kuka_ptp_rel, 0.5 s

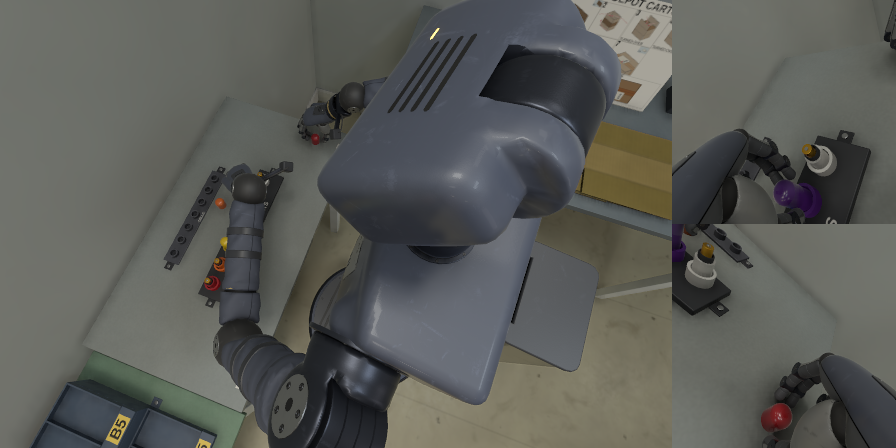R joints -17 57 -12 108 37 -38 20, 414 -367 883, 0 0 -100, 98 18 0, 36, tips 15 21 124, 23 73 125, 6 72 125, -10 40 66, -21 39 60. L joints 34 4 -65 89 11 -70 38, 479 -113 927, 0 0 -100, -87 50 0, 29, tips 15 -24 124, 24 -68 125, 7 -69 125, -10 -41 58, -22 -40 53. Torso joints 854. Base. Camera 96 153 1777, 14 -31 -94, -90 -44 0

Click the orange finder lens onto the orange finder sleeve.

R: PTP_REL {A1 0.10, A2 -0.05, A3 -0.05, A4 -0.01, A5 -0.03, A6 -0.09, A7 0.00}
R: GRIP(36.4)
L: PTP_REL {A1 2.59, A2 0.65, A3 2.27, A4 3.46, A5 3.35, A6 -4.25, A7 -2.06}
L: GRIP(36.7)
L: SET_thumb({thumb_x 0.0, thumb_y -1.2, thumb_z 0.0})
L: SET_ring({ring_x 0.1, ring_y -0.5, ring_z 2.8})
L: SET_little({little_x -0.6, little_y 0.1, little_z 3.4})
